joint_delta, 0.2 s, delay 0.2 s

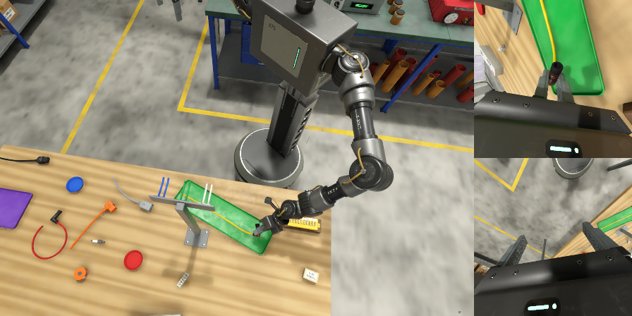R joints -10 147 35 111 -75 56 143, 393 -352 1433, 0 0 -100, 0 100 0, 110. L joints 83 53 -134 87 -1 -12 -172, 614 413 926, 61 -20 -77, -71 30 -64, 17. Torso joints 892. Base. Camera 825 489 2046, -30 -32 -90, -74 67 1

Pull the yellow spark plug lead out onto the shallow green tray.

R500501500500500501500500 L436506520436563561528484 B500500500
